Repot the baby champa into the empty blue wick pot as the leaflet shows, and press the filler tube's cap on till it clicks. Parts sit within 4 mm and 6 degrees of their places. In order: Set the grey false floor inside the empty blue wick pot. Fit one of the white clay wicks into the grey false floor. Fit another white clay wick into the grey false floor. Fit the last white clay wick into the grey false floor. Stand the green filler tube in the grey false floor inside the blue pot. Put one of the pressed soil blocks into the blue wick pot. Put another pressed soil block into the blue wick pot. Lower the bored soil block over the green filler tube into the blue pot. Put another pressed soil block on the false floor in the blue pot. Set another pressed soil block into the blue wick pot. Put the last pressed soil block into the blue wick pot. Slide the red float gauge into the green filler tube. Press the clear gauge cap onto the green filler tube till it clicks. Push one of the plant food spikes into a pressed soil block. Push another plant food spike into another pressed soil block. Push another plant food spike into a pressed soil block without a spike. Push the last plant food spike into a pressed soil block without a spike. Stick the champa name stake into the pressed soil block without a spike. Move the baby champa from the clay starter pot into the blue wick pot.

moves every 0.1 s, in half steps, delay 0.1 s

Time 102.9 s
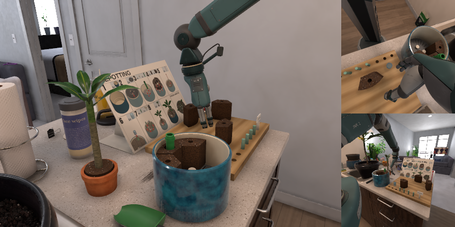C521 R529569433522582553504554416076t516501624i524592625m507593625e585469400

R539512533464440483500
R541512532461442485500
R541516532457444488500
R539520531455448490500
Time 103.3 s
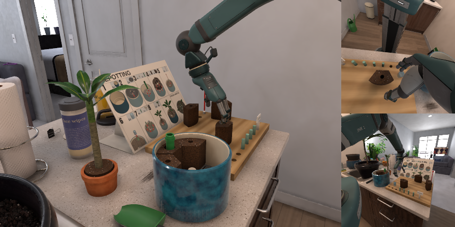C521 R538571441511592537549527417076t516501624i524592625m507593625e584475407

R530524525459460494500
R522528516470472497500
R513524507482484500500
hold
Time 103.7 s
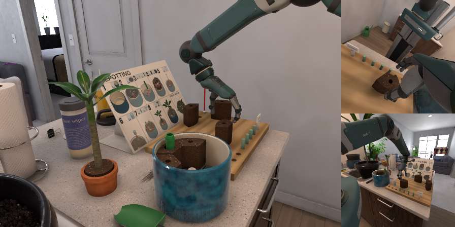C521 R545577446508599511574502432076t516501624i524592625m507593625e584483415

R500502498
hold
hold
R500512500t500506500i500495500m500495500
